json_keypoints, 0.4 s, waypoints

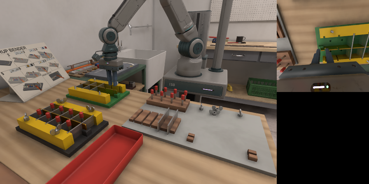R 451 -291 101, 0 0 -100, -1 -100 0, 18. Base. Camera 1043 167 371, -81 -43 -40, -46 89 -3
{"arm": {"points": [451.0, -290.7, 221.0, 451.1, -272.1, 100.9, 450.6, -310.4, 101.1]}, "base": [0.0, 0.0, 0.000]}

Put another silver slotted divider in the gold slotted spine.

{"arm": {"points": [492.0, -140.0, 224.8, 492.0, -121.0, 104.8, 491.5, -159.3, 104.8]}}
